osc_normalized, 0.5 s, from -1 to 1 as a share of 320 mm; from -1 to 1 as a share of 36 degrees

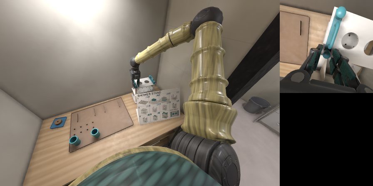R 731 -440 261, 0 0 -100, -29 -96 0, 32. Base. Head -36 43. Camera 118 -50 828, 59 -42 -69, -58 -81 0

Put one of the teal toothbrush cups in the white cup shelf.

[-0.067, 0.273, 0.080, 0.004, -0.001, -0.001, -0.40, 0.000, 0.000, 0.000, 0.000, 0.000]
